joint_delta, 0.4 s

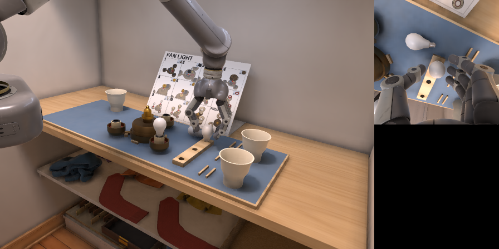R joints -19 51 -28 89 14 56 16, 672 -2 77, 0 0 -100, 64 -77 0, 51, tips 0 -38 176, 30 36 178, 0 36 178, -30 36 178. Torso joints 791. Base. Camera 77 -646 440, 57 73 -38, 80 -60 6

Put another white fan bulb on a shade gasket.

R500500500500500500500483t500508500i500491500m500491500r500491500 B500500500
